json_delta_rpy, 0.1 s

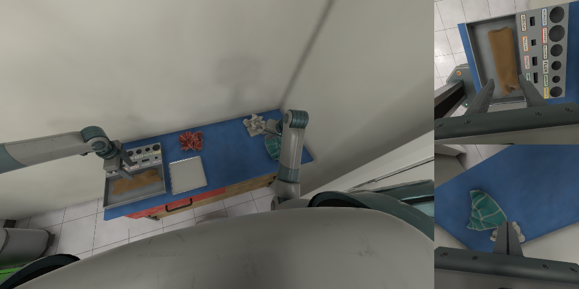R 519 -374 932, 34 1 -94, 46 87 17, 2. L 483 332 916, -4 0 -100, 100 7 -4, 62. Base. Head -12 58. Camera 122 -13 1610, 51 -11 -85, -21 -98 0

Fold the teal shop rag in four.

{"right": {"grip": 0.02}, "left": {"position": {"x": 0.1, "y": 0.3, "z": -0.2}}}
